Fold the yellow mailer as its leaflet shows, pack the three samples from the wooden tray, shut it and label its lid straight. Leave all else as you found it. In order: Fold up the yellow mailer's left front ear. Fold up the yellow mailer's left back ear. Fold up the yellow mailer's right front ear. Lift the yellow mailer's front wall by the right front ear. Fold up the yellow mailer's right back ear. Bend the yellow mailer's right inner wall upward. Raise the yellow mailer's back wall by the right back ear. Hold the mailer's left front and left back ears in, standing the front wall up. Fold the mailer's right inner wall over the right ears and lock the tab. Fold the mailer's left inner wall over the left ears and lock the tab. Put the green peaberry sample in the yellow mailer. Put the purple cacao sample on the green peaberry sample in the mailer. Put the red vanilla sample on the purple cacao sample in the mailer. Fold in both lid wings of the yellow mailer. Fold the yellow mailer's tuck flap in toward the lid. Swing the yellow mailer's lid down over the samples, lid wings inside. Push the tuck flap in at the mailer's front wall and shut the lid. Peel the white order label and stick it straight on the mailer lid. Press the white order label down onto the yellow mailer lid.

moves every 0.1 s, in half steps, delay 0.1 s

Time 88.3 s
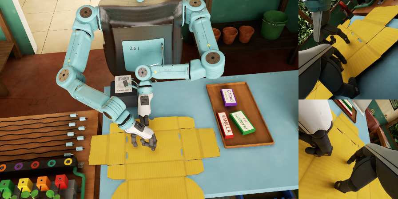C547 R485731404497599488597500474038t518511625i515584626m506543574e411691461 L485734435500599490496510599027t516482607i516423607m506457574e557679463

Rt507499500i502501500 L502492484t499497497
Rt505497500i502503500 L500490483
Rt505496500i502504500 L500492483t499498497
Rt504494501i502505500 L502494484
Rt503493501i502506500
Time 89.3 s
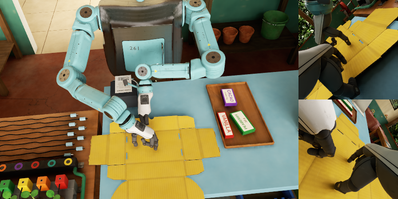C547 R486731404497599489597500475044t516508625i516591626m506543574e412691460 L485733435500599490496510599027t516482606i516423607m506457574e557678462

Rt503487499 L501486481
Rt503486499i499502499 L501482481t499499498
Rt503486499i499501500 L501480478
Rt503486499i499500500 L500482480t499500499
Rt503486498i499499500 L499484484t500503501
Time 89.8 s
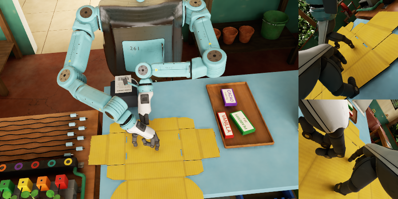C547 R487731404497599489597501475048t515506625i515593625m506543574e412691460 L485728432500599489496511599025t516480606i516423607m506457574e557675462

Rt503485498 L499482484
Ri500499500 L500480480
Ri500498501 L500480476
Ri500497501 L506490492496502499500
Rt502494500i500496501 L517506524488502499500e518498503
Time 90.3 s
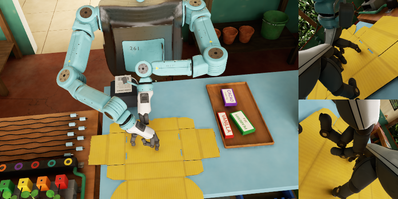C547 R486731405498599489597499475059t516495623i515595625m506543574e411691461 L486723428500599488496512599028t516483607i516423607m506457574e558673462

Rt502499500i500495500 L519514536488500499500
Rt502502500i501494500 L510508520
Rt502504500i501494501
Rt502506501i501493501 L499504494500500500500
Rt502507501i501491502
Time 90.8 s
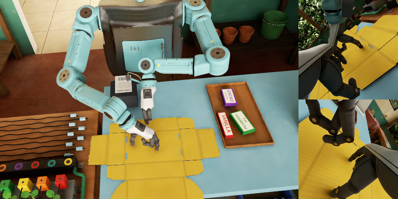C547 R486732405498599489597500475059t516496623i515595625m506543574e411691461 L488724433500598482496518598028t516483607i516423607m506457574e560673462

Rt502508501
Rt502509501i501489502 L500502497
Rt502510500i501488501
Rt502511501i501486501 L494514505504500501500
R490544500t502512501i501485501 L479534522512500501500
R492546501t501513501i501485501 L477542525513500499500
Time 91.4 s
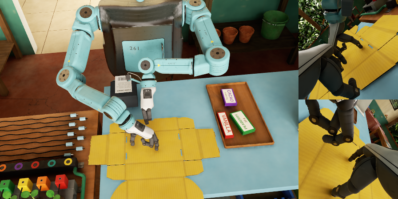C547 R486731405497599489597500475057t517497624i515595625m506543574e411691461 L487726435500599484496516599028t516483607i516423607m506457574e558675462

R490548503t501514501i501485501 L485538514508500499500
Rt501515501i501484501 L494534501
Rt502517501i502484501 L499530494
Ri502483501 L501524491
Rt502519501 L502512484
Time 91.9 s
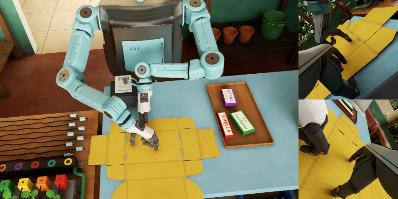C547 R486731405498599489597500475056t515497624i514593625m506543574e411691461 L485735438501599489496511599028t516483607i516423607m506457574e556680463

Rt502520500 L501504481
Ri503483500 L501504478e502492497
Rt503521500 L501504478e500490497
L501504478
Rt502521500 L500504483t501500500
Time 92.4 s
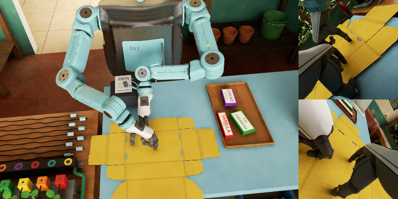C547 R485731405498599489597500474052t516500624i515590625m506543574e411691461 L485736435501599490496510599029t515484607i516423607m506457574e556679463

Ri502486501
Rt502518500 L502504487
hold
Ri503490501 Lt501497499
Rt503513501i503491501
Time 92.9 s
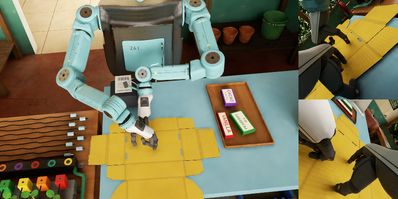C547 R486731405498599489597499474042t516508624i515586625m506543574e411691461 L485735434501599490497510599030t516485607i516423607m506457574e556679463

R490552503t503510501i503492501 L500504486
R489554505t503506501i502493501 L500504483t500496499
R489556505t503502501i502495501 L500504480
R491558506t503499501i502496500 L501502478
Rt503497501i502497500 L502500477t501495498
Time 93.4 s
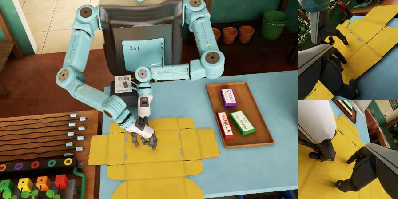C547 R486731405498599488597499474035t516514624i515585626m506543574e410691461 L485735434501600490497510599031t516486608i516423607m506457574e556679463

Rt504495501i502499500 L501498478t501494497
Rt504493501i502501500 L501496478t501493497
Rt504491501i502502500 L501494478
Rt504490500i502504500 L501492478t501492496
Rt504488500i502505500 L501490478t500491495
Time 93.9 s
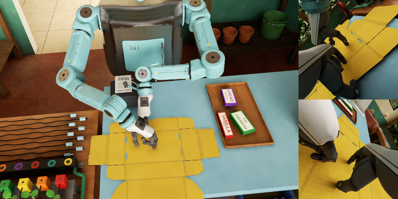C547 R486731405497599488597500474035t514513624i515584626m506543574e411691461 L485734434501600490497510599032t516487609i516423607m506457574e557678462

Rt504486500i502506500 L502490477t500491494
Rt504485500i502508500 L502490477t499491494
Rt505483500i502508500
Rt505482500i502509500
Rt506481499 Lt498493494
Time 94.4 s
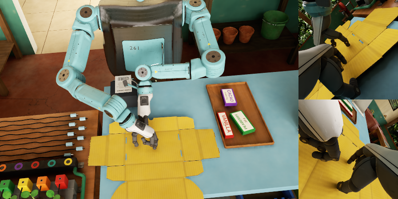C547 R486731405498599488597499474039t510511624i515588626m506543574e411691461 L485733433501600490497510599028t517483607i516423607m506457574e557677462

Rt508481499i502506500 Lt498495495
Rt509480498
Rt509481498i502505499
Lt498497496
Rt507488499 L502498480t497497496
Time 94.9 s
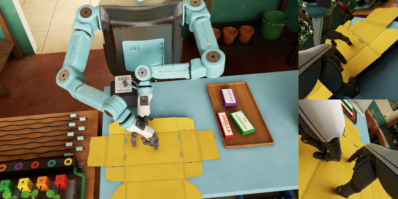C547 R486731405498599487597499475052t511501624i515592625m506543574e411692461 L485733433501600490497510599026t517481606i516423607m506457574e556677462

Rt506491499i502503500 L503494478
Rt506495499i502502500 L503490475t497498496
Rt506499500 L503488475
Rt507503501i503499501 L503490478t498499497
Rt507506501i504498501 L501494488t501504501
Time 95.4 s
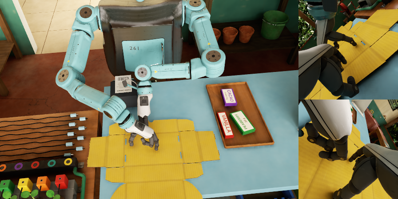C547 R486732405498599488597499474061t512493622i514595624m506543574e410692461 L485730430501599489496511599022t515477604i516423607m506457574e557676462

Rt507508501i504497501 L501496491t501506502
Rt507510501i504495502 Lt501505502
Rt507511501i503494502 L501502496
Rt507512501i503492502
Rt507513501i503490502
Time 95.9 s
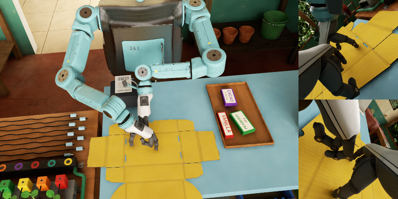C547 R485732405497599488597500474059t513497623i515597625m506543574e410691461 L485729430501599489496511599028t516483607i516423607m506457574e557675462

Ri503489502
Rt507514501i503487502
Ri503486502 L500504493
Rt507515500i503485501 L501506491
Rt508516500i504484501
Rt508517500i504483501
Rt508518500i504481501
